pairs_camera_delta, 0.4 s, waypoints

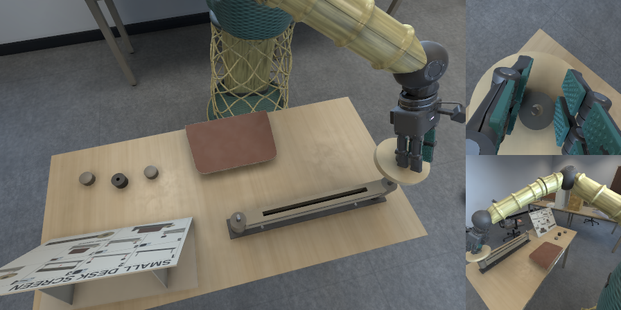R 441 7 594, 35 78 52, -80 54 -28, 33. Base. Camera 1507, -1 -46 -89

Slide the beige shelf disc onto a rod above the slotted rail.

position x=+10 y=+32 z=-1 rotation rx=-0.5 ry=+0.9 rz=+1.3 grip=-9 | base forward=+0 left=+0 turn_left=+0.0
